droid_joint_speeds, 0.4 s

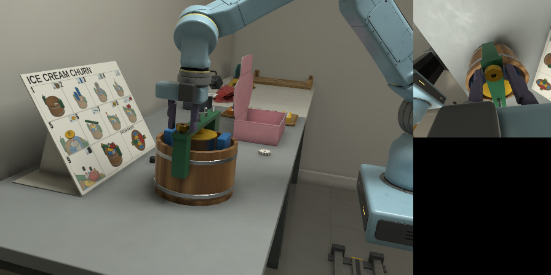R joints -26 38 3 83 -21 68 -77, 572 271 193, 1 0 -100, 100 -3 1, 38. Torso joints 515. Base. Camera 320 1040 407, 26 -92 -28, -95 -29 7

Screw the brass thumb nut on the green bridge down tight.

[0.33, 0.03, 0.46, -0.01, -0.36, 0.06, -1.66, 0.47, 0.000, 0.000, 0.000, 0.000]
